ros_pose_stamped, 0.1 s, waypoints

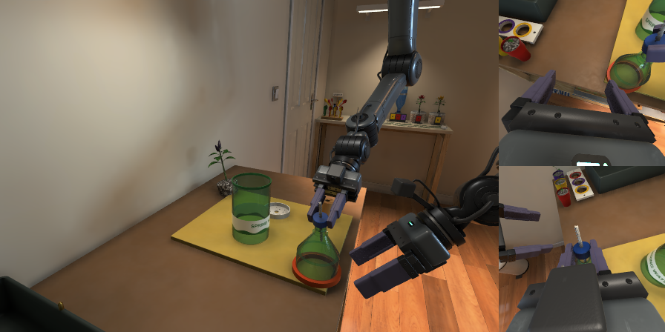R 165 129 151, 28 81 -51, 95 -32 0, 31. L 92 244 125, 73 12 -67, -1 -98 -18, 94. Base. Camera 176 670 443, 25 -91 -33, -96 -27 2
right_pose: {position: {x: 0.1650, y: 0.1291, z: 0.1509}, orientation: {x: -0.707, y: -0.507, z: -0.402, w: 0.285}}
right_gripper: {position: 0.0314}
left_pose: {position: {x: 0.0919, y: 0.2441, z: 0.1253}, orientation: {x: -0.913, y: 0.041, z: -0.397, w: 0.081}}
left_gripper: {position: 0.0940}
base: {forward: 0.0000, left: 0.0000, turn_left: 0.000}

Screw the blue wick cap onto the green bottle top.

right_pose: {position: {x: 0.1650, y: 0.1291, z: 0.1489}, orientation: {x: -0.707, y: -0.507, z: -0.402, w: 0.285}}
right_gripper: {position: 0.0012}
left_pose: {position: {x: 0.0922, y: 0.2444, z: 0.1254}, orientation: {x: -0.914, y: 0.037, z: -0.396, w: 0.079}}
